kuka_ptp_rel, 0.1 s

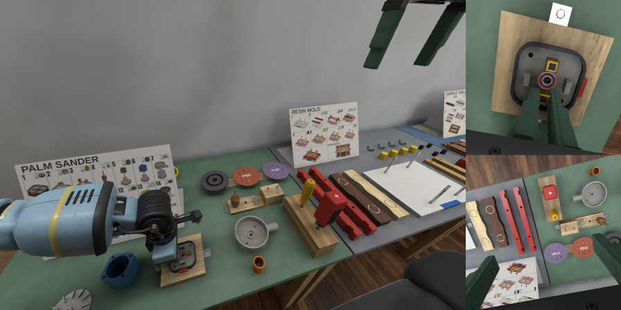R joints 9 139 33 80 137 -108 18, 401 -391 530, 0 0 -100, 0 100 0, 110. L joints 110 25 -110 108 -96 71 -6, 417 80 49, -1 0 -100, -100 1 1, 11. Torso joints 455. Base. Head -16 36. Camera 168 -24 566, 77 -22 -59, -28 -96 0

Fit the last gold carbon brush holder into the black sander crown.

R: PTP_REL {A1 1.24, A2 -0.42, A3 -1.82, A4 1.08, A5 0.01, A6 0.63, A7 -1.19}
L: PTP_REL {A1 -0.17, A2 0.00, A3 -0.08, A4 -0.09, A5 -0.05, A6 -0.10, A7 -0.07}
L: GRIP(0.0)
